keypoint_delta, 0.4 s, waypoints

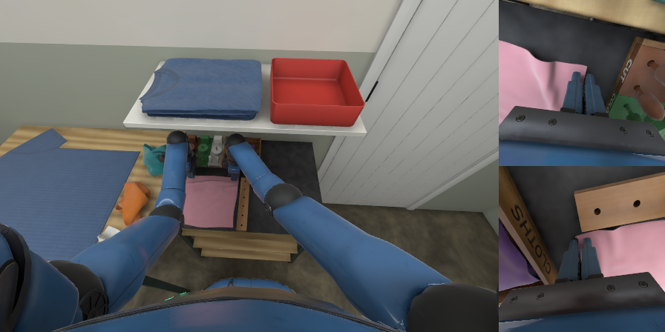R -69 780 495, -9 100 -3, -5 -3 -100, 8. L -268 780 510, 0 100 -3, 5 3 100, 8. Head 3 54. Camera 794, 0 81 58, 100 0 0

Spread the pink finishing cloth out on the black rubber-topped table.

R500497499499500496499500505 L500496500500500495500500505 E501500
